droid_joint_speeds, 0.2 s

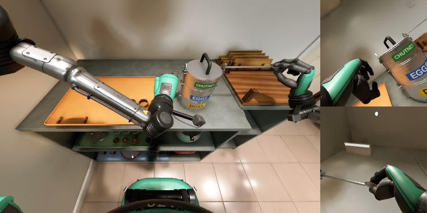R joints 58 76 -80 65 60 86 41, 546 -467 1006, 80 59 8, -6 -6 100, 0, tips 15 40 123, 23 53 125, 6 53 125, -10 43 56, -22 42 51. L joints 117 16 -123 128 7 -92 122, 489 -48 949, 70 -13 -70, -69 13 -71, 10, tips 17 -29 107, 18 -65 108, 6 -44 74, -10 -40 66, -21 -39 59. Torso joints 203. Base. Head 0 42. Camera 157 0 1244, 62 0 -79, 0 -100 0

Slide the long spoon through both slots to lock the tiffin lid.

[0.00, 0.01, 0.00, 0.02, 0.00, 0.00, -0.01, 1.00, 0.000, 0.000, 0.000, 0.000, 0.000, 0.000, 0.000, 0.000, 0.000, 0.000, 0.000, 0.000, 0.000, 0.000, 0.000, 0.00, 0.00, 0.00, 0.00, 0.00, 0.00, 0.00, 0.90, 0.000, 0.000, 0.000, 0.000, 0.000, 0.000, 0.000, 0.000, 0.000, 0.000, 0.000, 0.000, 0.000, 0.000, 0.000, 0.000, 0.000, 0.000, 0.00, 0.00, 0.00]
